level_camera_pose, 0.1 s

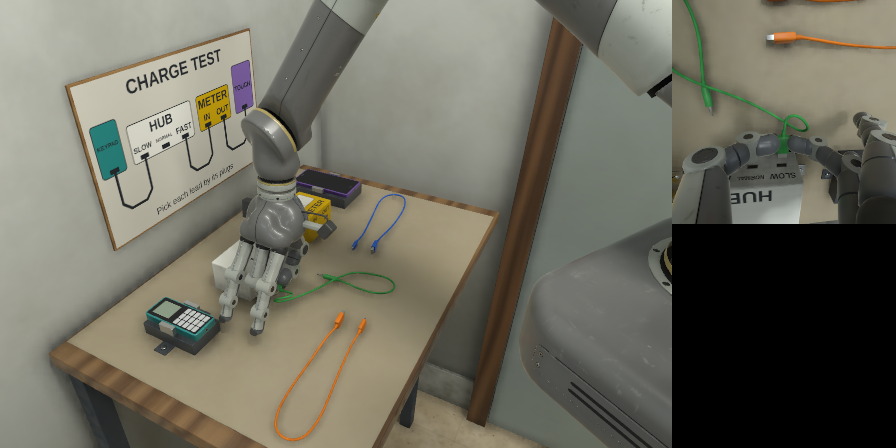R -103 559 667, -5 99 -10, -48 -11 -87, 8, tips 0 -17 158, 30 98 175, 0 14 161, -30 99 175. Base. Camera 591, 0 54 84, 100 0 0
R474640417495599490452489413008t500500500i500500500m500500500r500500500 B500500500

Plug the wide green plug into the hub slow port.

R474640417495599490452489413000t500518488i500498500m500473481r500497501
